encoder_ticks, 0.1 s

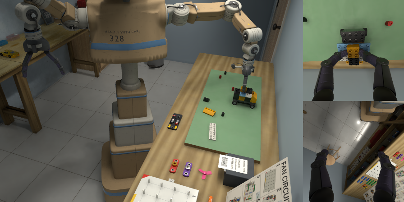R joints -37 147 45 85 -84 42 37, 404 -369 404, 0 0 -100, 0 100 0, 126, tips 0 -74 146, 0 74 147. L joints 62 97 -86 90 -62 2 54, 213 641 122, 6 4 -100, -87 50 -4, 25, tips 0 20 145, 0 -21 146. Torso joints 587. Base. Camera 1369 -84 892, -81 13 -57, 16 99 0
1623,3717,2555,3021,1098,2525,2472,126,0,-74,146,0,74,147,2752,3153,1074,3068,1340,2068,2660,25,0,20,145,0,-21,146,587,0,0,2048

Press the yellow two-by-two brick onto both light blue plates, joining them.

1622,3718,2555,3019,1097,2526,2472,126,0,-74,146,0,74,147,2744,3148,1063,3063,1359,2069,2661,10,0,-8,131,0,21,122,587,0,0,2048
